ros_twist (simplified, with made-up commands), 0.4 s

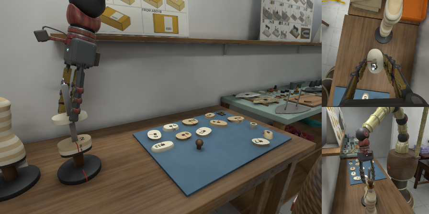R 622 426 195, -2 28 -96, 100 7 0, 54. Camera 148 473 355, 76 -55 -34, -58 -81 1

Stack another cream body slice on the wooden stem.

twist: {linear: {x: 0.000, y: 0.001, z: -0.133}, angular: {x: 0.02, y: 0.00, z: 0.00}}
gripper: {position: 0.068}
